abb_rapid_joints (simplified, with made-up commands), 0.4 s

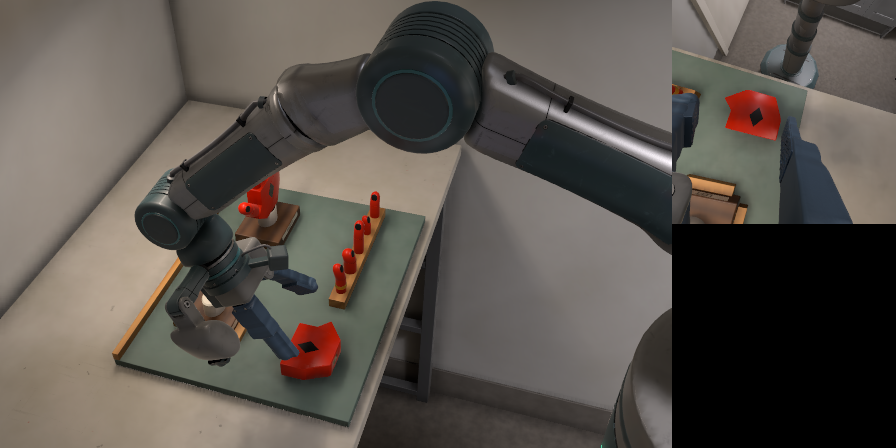R joints -6 64 70 -1 76 0, 587 59 93, -50 -7 -86, -13 99 -1, 90. Torso joints 294. Camera 213 618 902, 35 -66 -66, -90 -44 -3
MoveAbsJ [-6.5,64.2,69.6,-1.0,76.3,-0.4], v10, fine, tool0;
g_MoveTo 90.0;
Set_torso [294.0];

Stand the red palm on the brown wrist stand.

MoveAbsJ [-6.3,65.2,69.5,-0.8,74.9,-0.5], v40, fine, tool0;
